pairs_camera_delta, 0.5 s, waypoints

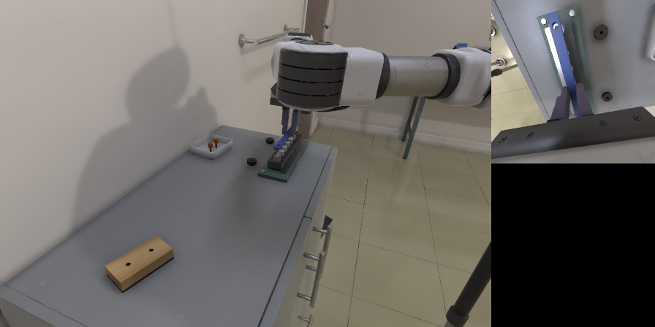R 123 -93 869, -3 88 48, -92 -21 33, 13. Base. Camera 419, 3 -88 -48

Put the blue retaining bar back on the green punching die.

position x=+0 y=+18 z=+10 grip=-13 | base forward=+0 left=+0 turn_left=+0.0
